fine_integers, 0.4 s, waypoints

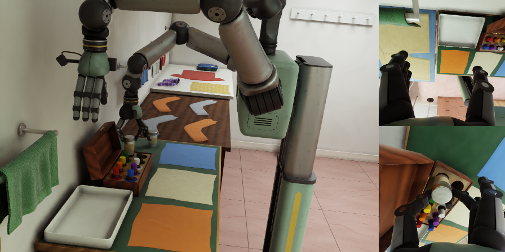R 549 -110 133, 0 1 -100, -85 -53 0, 36, tips 0 -28 145, 23 78 146, 0 26 146, -23 78 145. L 521 425 423, 0 0 -100, 0 -100 0, 126, tips 0 76 145, 23 -74 147, 0 -74 147, -23 -74 147. Base. Camera 208 1389 733, 6 -94 -33, -99 -9 8
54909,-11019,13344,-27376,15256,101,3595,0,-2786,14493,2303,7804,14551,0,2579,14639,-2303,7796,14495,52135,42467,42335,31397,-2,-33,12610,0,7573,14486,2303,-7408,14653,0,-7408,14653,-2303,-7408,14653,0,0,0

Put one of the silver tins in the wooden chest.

54824,-11139,12722,-27390,15247,114,2110,0,-1412,14105,2303,7839,14523,0,620,14016,-2303,7855,14447,52166,42457,42322,31406,2,-22,12610,0,7573,14486,2303,-7408,14653,0,-7408,14653,-2303,-7408,14653,-1,-2,2
